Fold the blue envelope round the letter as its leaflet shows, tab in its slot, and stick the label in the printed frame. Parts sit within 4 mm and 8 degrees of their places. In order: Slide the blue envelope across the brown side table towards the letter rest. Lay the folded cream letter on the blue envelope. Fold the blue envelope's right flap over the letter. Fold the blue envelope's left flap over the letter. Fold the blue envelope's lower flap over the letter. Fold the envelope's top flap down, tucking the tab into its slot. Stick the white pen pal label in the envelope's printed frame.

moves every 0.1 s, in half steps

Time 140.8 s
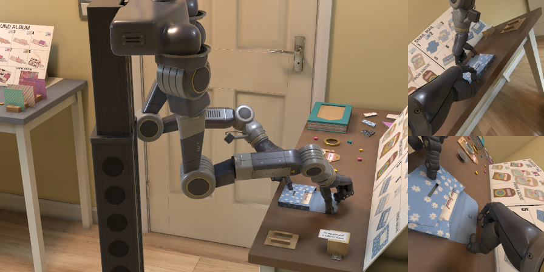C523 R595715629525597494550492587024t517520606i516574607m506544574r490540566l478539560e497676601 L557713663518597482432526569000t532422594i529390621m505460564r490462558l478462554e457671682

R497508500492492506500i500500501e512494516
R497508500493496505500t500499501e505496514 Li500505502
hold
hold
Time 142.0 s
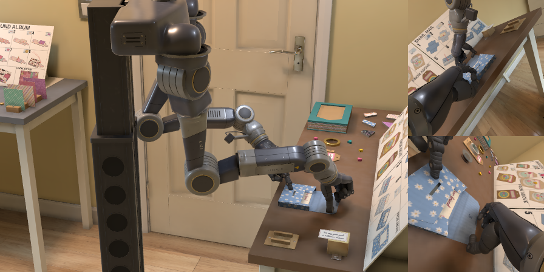C523 R595714628523597491546497589026t518518607i516575608m506544574r490540566l478539560e499675604 L557713663518597481432526569000t532422594i529390621m505460564r490462558l478462554e457671682

R508478501501496504500t499501500
R513480508501490512500i500499500
R516486513504484519500t499501500i500499499
R519490516505480524500
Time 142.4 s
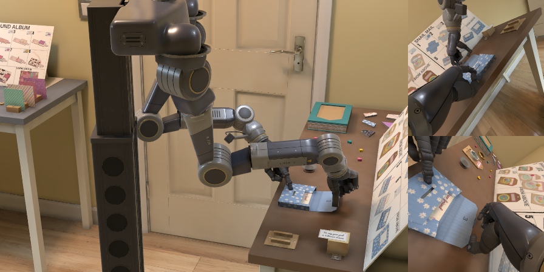C523 R598711631513599495538500592025t517519607i516574608m506544574r490540566l478539560e508672610 L557713663518597481432526569000t532422594i529390621m505460564r490462558l478462554e457671682

R521494512506482525500
R521500505507488527500
R516506498507494520500
R507510500
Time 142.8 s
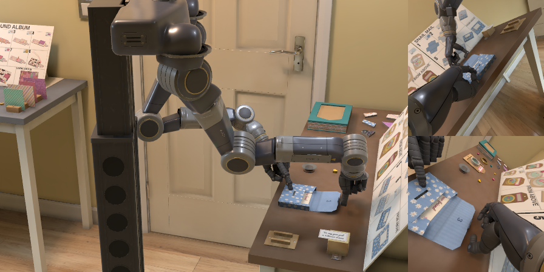C523 R602711632497600499531502595024t516520607i516574607m506544574r490540566l478539560e523664613 L557713663518597481432526569000t532422594i529390621m505460564r490462558l478462554e457671682

R500508500501500502500
R497504500
R499502498 Li500505502
hold
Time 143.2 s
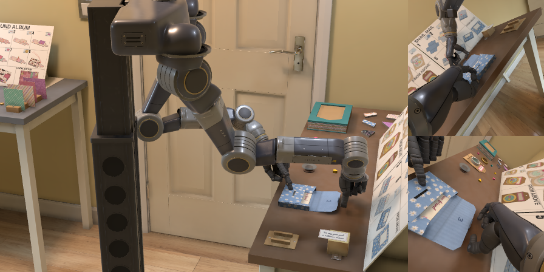C523 R602712632497600500530501595024t516520607i516574607m506544574r490540566l478539560e524664613 L557713663518597482432526569000t532422594i529390621m505460564r490462558l478462554e457671682

hold
hold
R498506501
R496512501
R492514503498500501500
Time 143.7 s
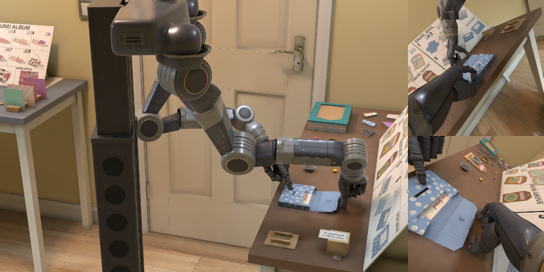C523 R601714632496600499531502595024t516520607i516574607m506544574r490540566l478539560e523664613 L557713663518597481432526569000t532422594i529390621m505460564r490462558l478462554e457671682

R491514504
R488508504
R488500504
R490494502
